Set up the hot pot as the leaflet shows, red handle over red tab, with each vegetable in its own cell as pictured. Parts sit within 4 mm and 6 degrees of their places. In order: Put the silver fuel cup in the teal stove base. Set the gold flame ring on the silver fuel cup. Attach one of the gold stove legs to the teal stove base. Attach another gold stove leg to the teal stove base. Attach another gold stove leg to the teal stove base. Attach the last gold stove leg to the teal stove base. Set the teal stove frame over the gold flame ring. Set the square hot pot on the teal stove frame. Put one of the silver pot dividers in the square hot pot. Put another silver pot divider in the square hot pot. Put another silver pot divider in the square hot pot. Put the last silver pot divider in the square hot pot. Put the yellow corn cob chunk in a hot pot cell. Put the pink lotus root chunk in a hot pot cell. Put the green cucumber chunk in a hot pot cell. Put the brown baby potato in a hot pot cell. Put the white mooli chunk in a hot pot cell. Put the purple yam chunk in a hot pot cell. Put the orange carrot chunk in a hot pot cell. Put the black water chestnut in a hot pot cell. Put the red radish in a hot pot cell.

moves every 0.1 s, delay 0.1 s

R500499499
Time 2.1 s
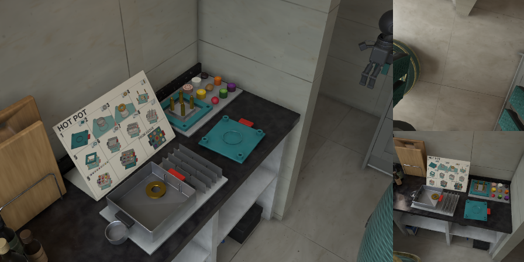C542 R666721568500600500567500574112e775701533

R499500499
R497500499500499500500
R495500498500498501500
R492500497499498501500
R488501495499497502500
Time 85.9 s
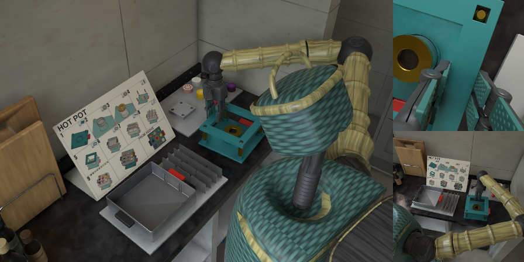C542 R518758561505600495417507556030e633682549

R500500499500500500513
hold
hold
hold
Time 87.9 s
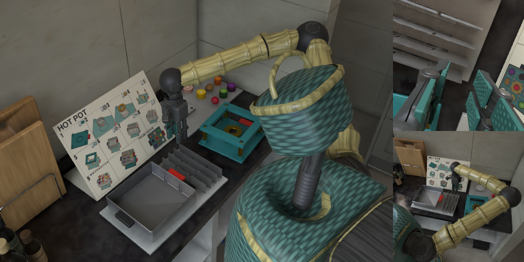C542 R476750520502600498421503562030e589668551

R465501463501502501500e456493493
R466501464501502501500e457494492
R466501465e457494490
R468502467501501501496e460495489
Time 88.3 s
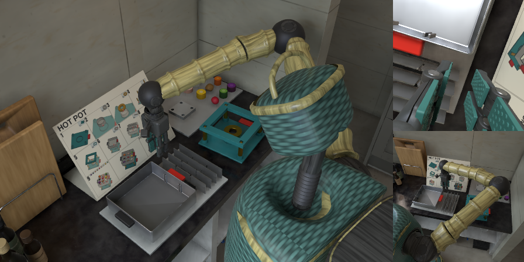C542 R461751503502600500423501564028e569665547

R473501472501501502500e467497490
R479500478500501501500e474498491
R485500484500501501500e481498493
R490500489e489499496
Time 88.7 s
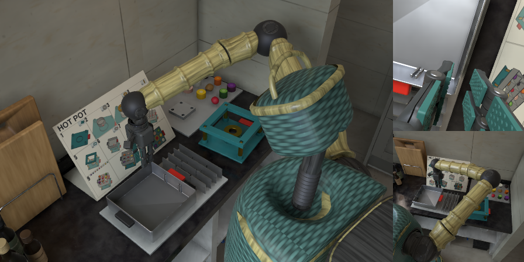C542 R451751494501600501424500565024e558664543

R495500494
hold
hold
hold
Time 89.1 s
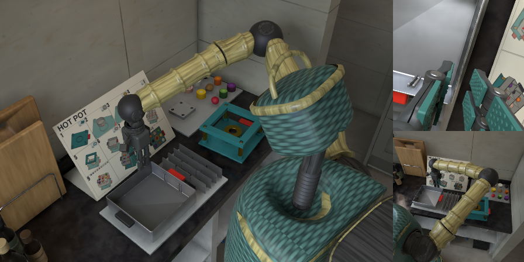C542 R449751492500600501424500565024e554664542

hold
R495503495
R490508489
R486511484
R485512483e479507494
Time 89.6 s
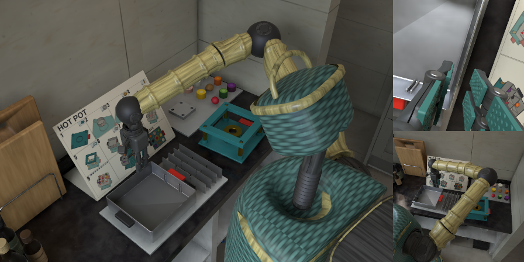C542 R447753490500600501424500565024e551664541

R486513484e480509495
R487515486e482509495
R492518492
R498521497
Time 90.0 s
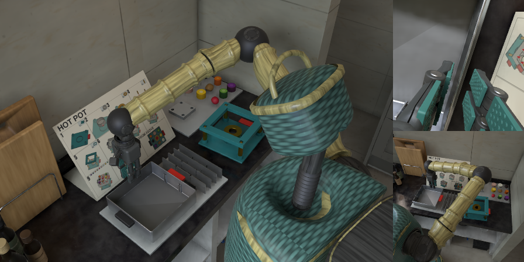C542 R441759483500600501424500565024e542667538

R500522500
R500522499e496513503
R500517499
R500512500
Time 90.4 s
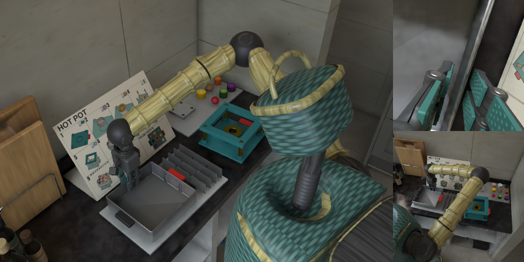C542 R440770482500600501424500565024e539673539

R500506500
hold
hold
R501499500500500500476
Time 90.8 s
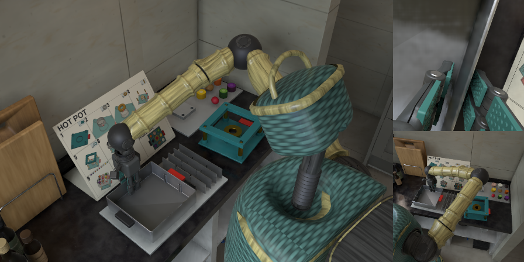C542 R440772482500600501424500565024e538674539

hold
R500500500
hold
hold
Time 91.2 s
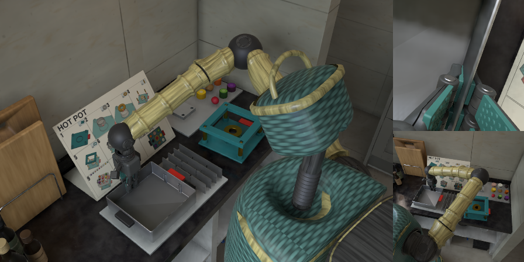C542 R440772482500600501424500565003e538674539

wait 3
R500497500
R500494500
R500493500
R499493500
R499492500
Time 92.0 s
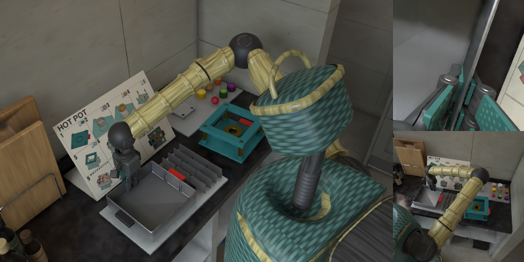C542 R441771482499600501424499565003e539672538

R500490500
R501488499e502500501
R500488499
R500489499
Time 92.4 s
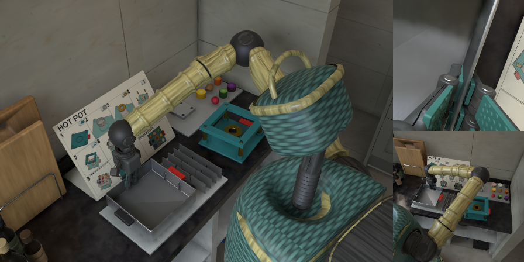C542 R441767482498600502424497565003e540670538

hold
R500496499497500498500
R500498500497500497500
hold
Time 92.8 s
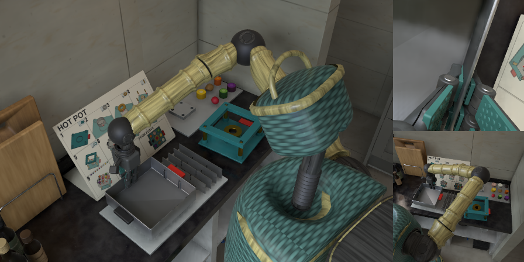C542 R440765482498600502424497565003e540670538

R500497499498500497500
hold
hold
hold
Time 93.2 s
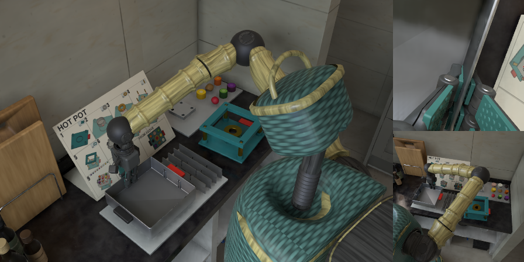C542 R440765482499600501424499565003e540670538

hold
R502497499497500497500
hold
R501498500498500498500
hold
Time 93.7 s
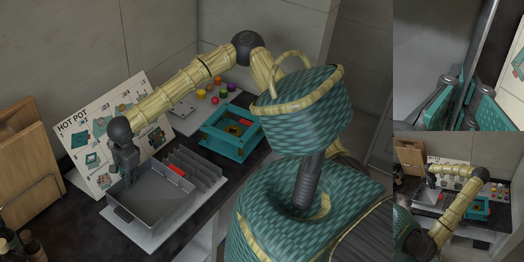C542 R441765482500600500424500565003e540670539

hold
hold
R501490500
R502481501
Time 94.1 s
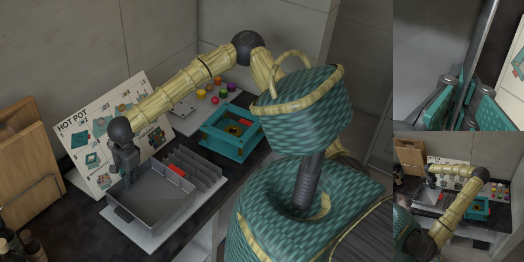C542 R441765482500600500424500565003e540670539

R507474504e512490502
R512471509e519490505
R521470517498499498500e530489509
R530472523e539490512
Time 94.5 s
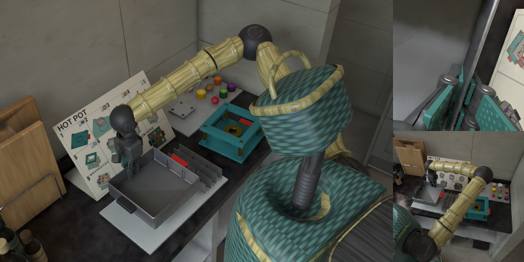C542 R444755485500600500424500565003e546666539

R535478527498499497500e544495514
R538484530498499497500e546499514
R539490532498499497500e549502514
R541493533498499497500e549504512
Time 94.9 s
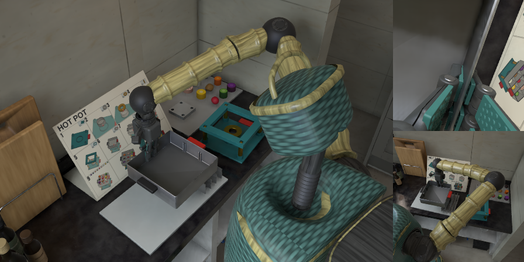C542 R460747498500600500422500563003e565663545

R541496533498499497500e550506511
R541497533e551507509
R541498533498499497500e549508506
R540498533e548509504
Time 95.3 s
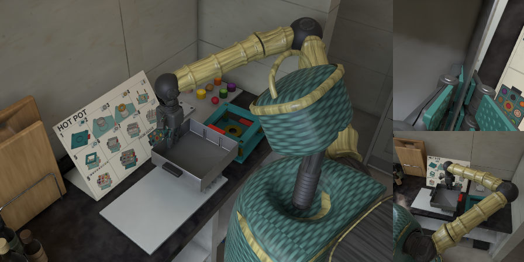C542 R478746513500600499421500561003e588665550

R540498532499499496500e547509503
R540498532e547509501
R540498533498500497500e548511499
R541498533498499497500e547512497
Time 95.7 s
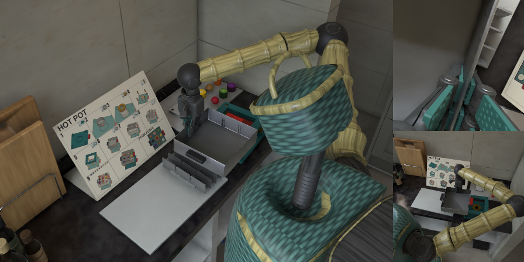C542 R496746527500600500419500559003e610670551

R540498532
R538498530498500496500
R534497527
R530498524499500497500e531511494
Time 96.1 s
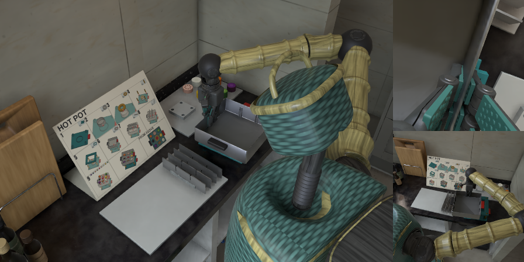C542 R515746543501600499418502557003e634676547

R524498520499499497500
R519498516
R513497511
R509497507
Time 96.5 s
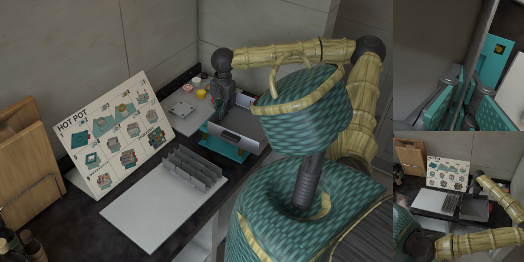C542 R524746550501600499417502556003e642679545

R505497503
hold
hold
hold
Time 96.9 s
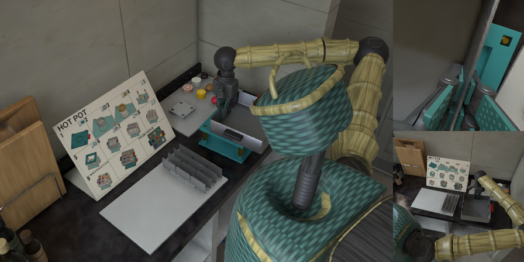C542 R525746552502600499417502556003e644680545

hold
hold
R499497499
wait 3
R495497503
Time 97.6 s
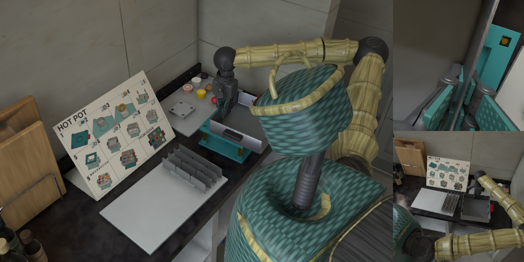C542 R525746552502600499417502556003e644680545

R490498508498500498500
R485499514498500499500
R483499517499500500500e487500506
R482499518499500500500
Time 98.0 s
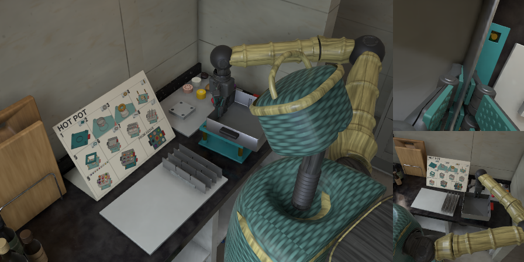C542 R521747555501600499417501556003e640679546

R482500517499500500500
R485498513
R489498509499500499500
R494500505
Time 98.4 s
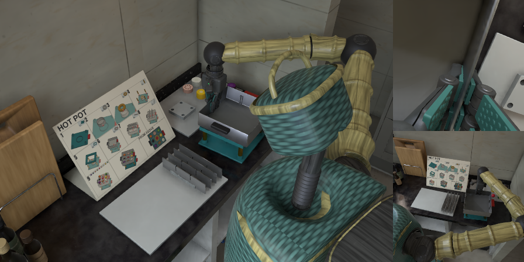C542 R514748563498600499417498556003e634679548

R499502501
R501501499
R500500498
R501501499
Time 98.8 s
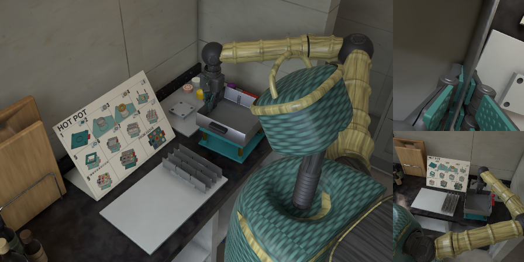C542 R513749565497600500417498556003e633679549

R504501500498500498500
R503502500499500497500
R501502499499500497500
R498502498499500497500
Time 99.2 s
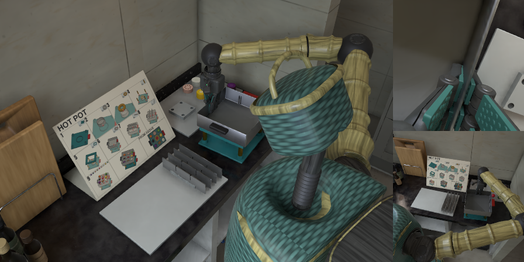C542 R514751565500600499417500556003e632679549

R498501498
hold
R499499499
hold
R499499499
R499502499501500501514
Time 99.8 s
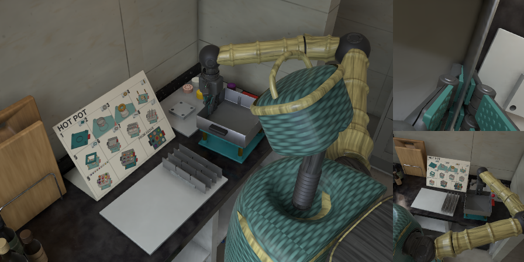C542 R513752565502600500417502556003e630679549

hold
hold
hold
hold
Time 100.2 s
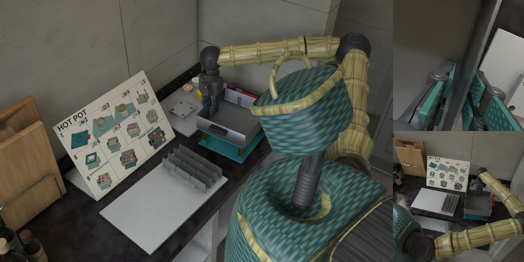C542 R513753564501600501417501556020e630679549

R501499500
hold
hold
hold
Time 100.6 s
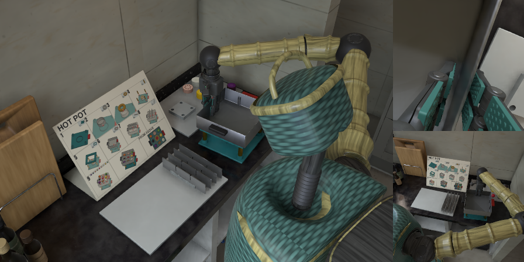C542 R513753565501600500417501556020e631679549

R499490499e502500500
R499478499e501497499
R499465499500501500500e501490497
R498458496500502500500
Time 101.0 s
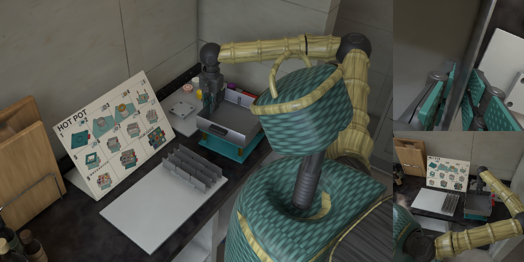C542 R513746565501600500417501556020e631677548

R495466487500508500500
R491481477500515500500
R490493474500518500500
R490498474500518500500e492493500
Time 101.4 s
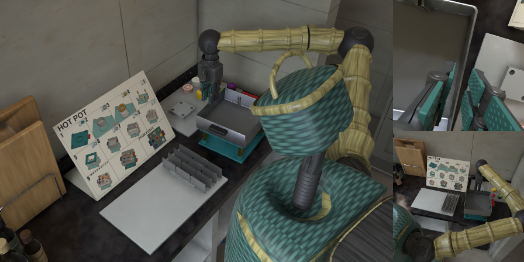C542 R511734559501600500425500566020e630672547

R490499473500518500500e491495501
R490499473499518500500e490493500
R490500473499518500500e490492500
R490500473500518500497e489492500
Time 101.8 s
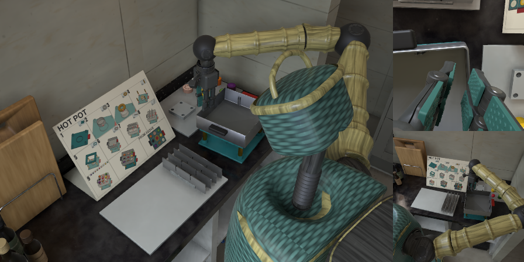C542 R506734548500600500446500584020e626669547

R490500473500518500500e489490499
R490500473500518500500e488491499
R490499473500518500500
R490499474500518500500
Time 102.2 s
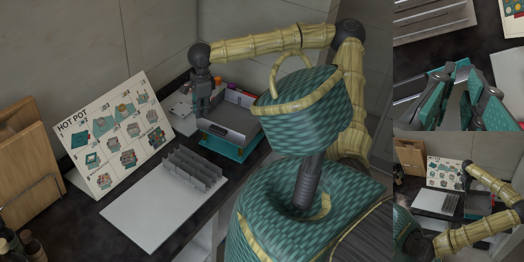C542 R502734536501600500471500596017e621664547

R490500473500518500500
R491500473500518501500
R491500473500518501500e485491498
R490500474499518500500e484492499
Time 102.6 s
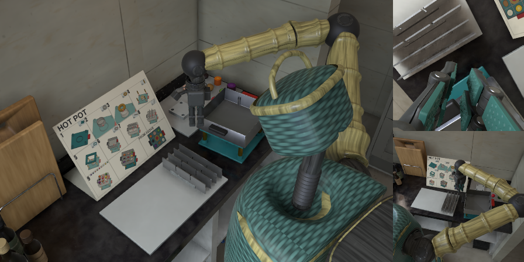C542 R497734524500600501499499600017e614658546

R490502474499518500500e483490498
R490503474500518500500e483489497
R491505473500518500500
R490509473500518500500
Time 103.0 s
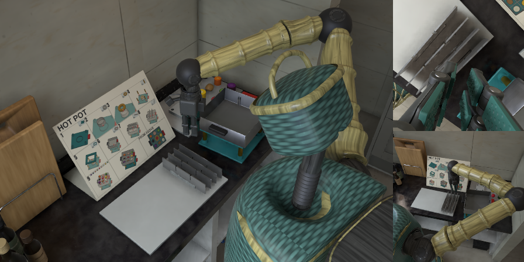C542 R493735511500600500530500595017e604653544

R490513474500518500500
R490518475500517501500e476496498
R491528477500516501500e474502501
R493536480500514500500e473505502
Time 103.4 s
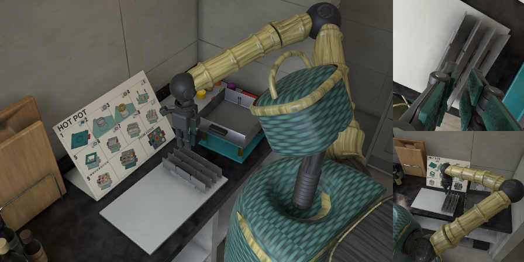C542 R489740500500600501552499585017e596649543

R495536486500509500500e477508503
R497530492500505501500e485509504
R499522497e491508503
R500514499e495506502
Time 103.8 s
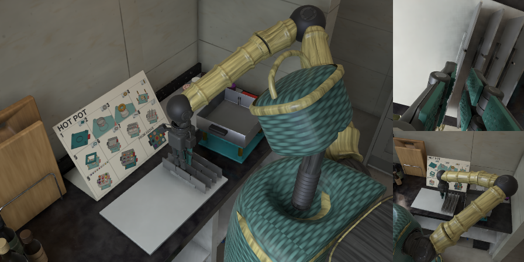C542 R486755494500600501565499576017e586652544

R500507499
hold
hold
hold
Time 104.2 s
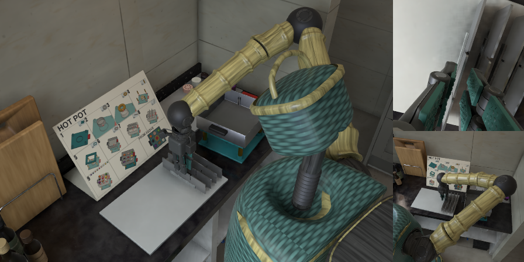C542 R486759494500600501565500576017e584654545

hold
R499506501499500499500
R499513502
R499517502499500500500
R499516500e496511504
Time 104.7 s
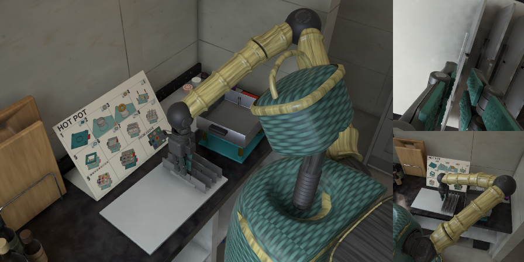C542 R486763494500600500565500576017e583656546

R500513500
R500510500
R500505500
hold
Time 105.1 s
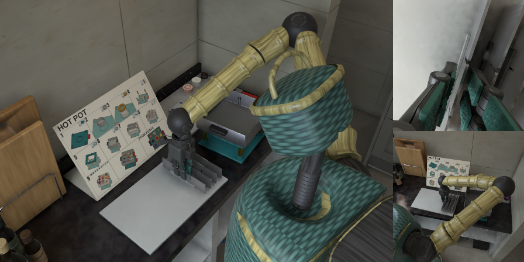C542 R486768495500600499565500576017e581659546

hold
R500500499500500500483
hold
hold
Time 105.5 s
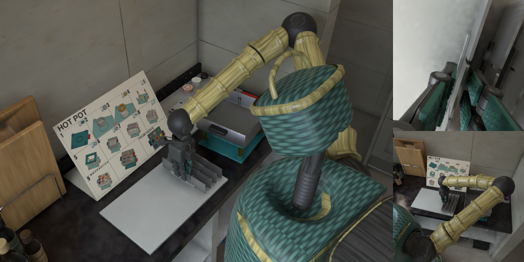C542 R486769494500600499565500576011e581659546

hold
hold
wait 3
R500489500
R500478501e509490497
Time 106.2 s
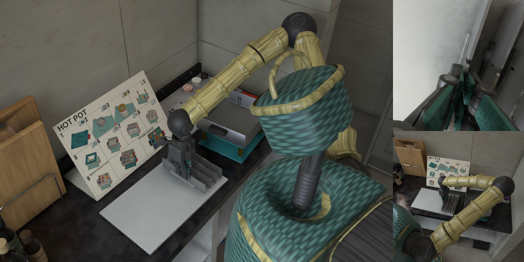C542 R486769494500600499565500576003e581659546

R501464501500501500500e514486495
R502454503500502500500e519482493
R505450507500505500500e524480491
R509450511500509500500e529481491
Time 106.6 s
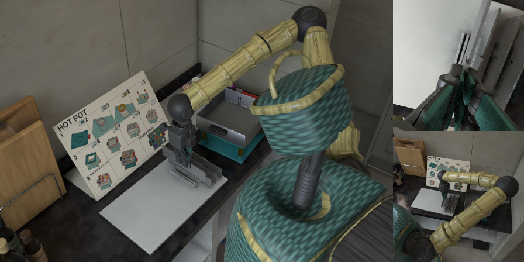C542 R487752496500600499567501574003e588653544

R513455516500513499500e532484492
R516461520500516499500e534488493
R517469522500518500500e534492494
R518476524500519500500e532495494
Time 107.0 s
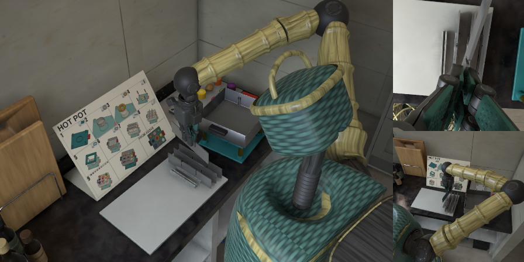C542 R493733504499600499581501559003e602646541

R519484524500518499500e529498495
R519489524501518499500e527501496
R518492523501518500500
R518494523500518500500
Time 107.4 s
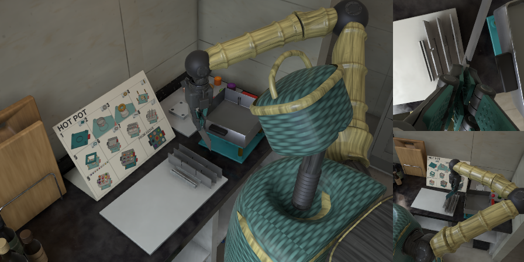C542 R501726514499600499594501534003e616645539

R518496523500519499500
R518499523501519499500e521506498
R517499523501518500500
R518499523500518500500
